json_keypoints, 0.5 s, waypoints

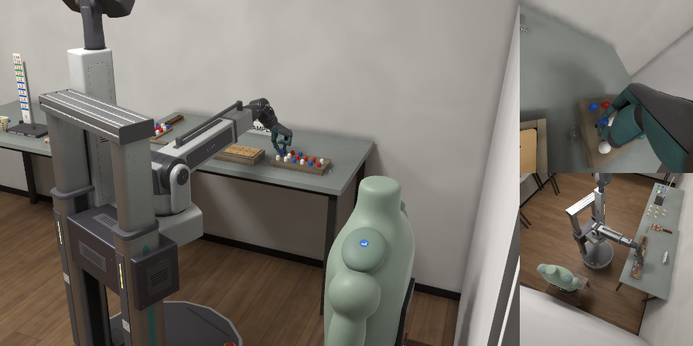R 724 65 841, 0 0 -100, 91 -42 0, 0, tips 15 36 121, 16 62 122, 7 33 79, -8 30 72, -16 31 62. Base. Camera -931 -1347 1673, 67 62 -40, 69 -73 2
{"arm": {"points": [723.8, 65.2, 960.5, 714.8, 69.5, 840.5, 732.9, 61.1, 840.5], "thumb": [15.2, 36.4, 121.1], "index": [16.4, 61.9, 122.2], "middle": [6.7, 32.6, 79.4], "ring": [-8.2, 29.5, 71.7], "little": [-16.4, 30.8, 62.2]}, "base": [0.0, 0.0, 0.000]}

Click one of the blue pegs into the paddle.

{"arm": {"points": [698.3, 131.2, 995.4, 689.3, 135.4, 875.4, 707.5, 127.0, 875.4], "thumb": [16.5, 51.8, 115.7], "index": [18.1, 46.8, 117.8], "middle": [6.7, 31.3, 72.9], "ring": [-8.1, 28.4, 65.4], "little": [-16.6, 31.1, 57.2]}, "base": [0.1, 0.0, 0.000]}
